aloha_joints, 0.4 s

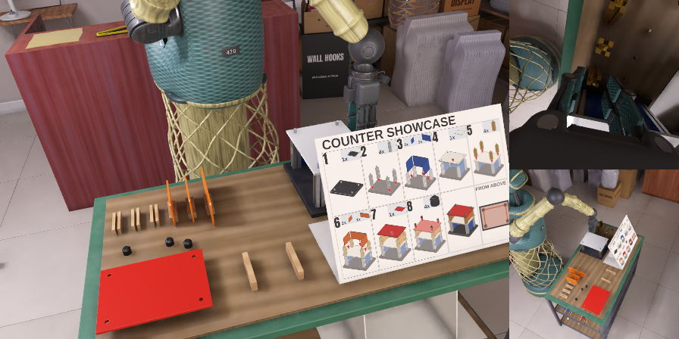R joints 135 -15 39 101 -29 -38 -18, 611 215 900, 0 0 -100, 99 -17 0, 40. Torso joints 612. Camera 1474 -425 1491, -78 29 -56, 39 92 -8
[2.349, -0.267, 0.681, 1.756, -0.512, -0.667, -0.320, 0.36, 0.612]

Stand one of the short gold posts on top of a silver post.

[2.262, -0.282, 0.664, 1.747, -0.615, -0.618, -0.241, 0.36, 0.611]
